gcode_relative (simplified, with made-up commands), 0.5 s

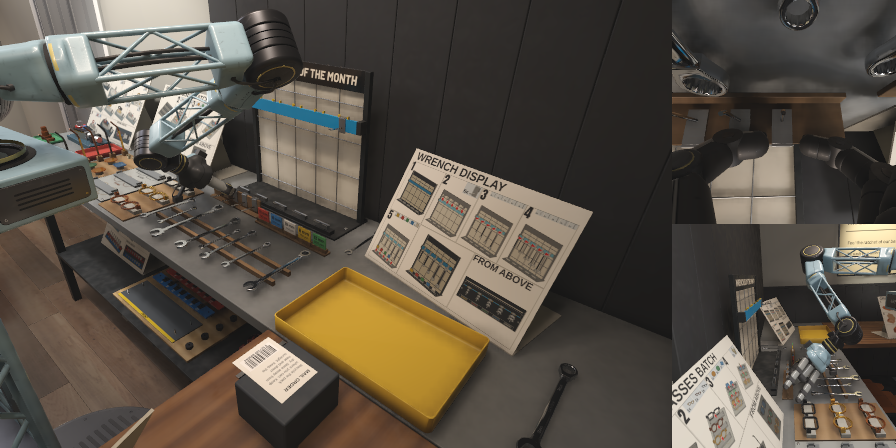R 661 99 899, 77 -7 -64, 14 99 5, 29, tips 0 -27 157, 30 125 157, 0 25 160, -30 125 157. Camera -171 -827 1437, 75 46 -48, 53 -84 3

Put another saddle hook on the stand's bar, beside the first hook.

G91 G1 X0.5 Y-0.2 Z0.2 A0.0 B0.0 C0.0 S15.3
M100 (thumb) 0.0 4.5 -2.2
M100 (index) 0.0 -9.4 7.3
M100 (middle) 0.0 -9.5 -3.4
M100 (ring) 0.0 -9.4 7.3
